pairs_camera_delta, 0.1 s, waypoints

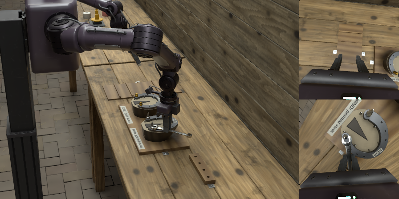R 70 114 1838, -2 89 45, 44 -40 80, 13. L -63 -199 2288, 40 77 50, 25 44 -86, 44. Camera 1029, 2 -89 -45

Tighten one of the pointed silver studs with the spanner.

R: position x=-7 y=-1 z=+1 rotation rx=-0.1 ry=-0.3 rz=+0.0 grip=-13 | L: position x=-1 y=+0 z=+0 rotation rx=+0.1 ry=+0.5 rz=+0.7
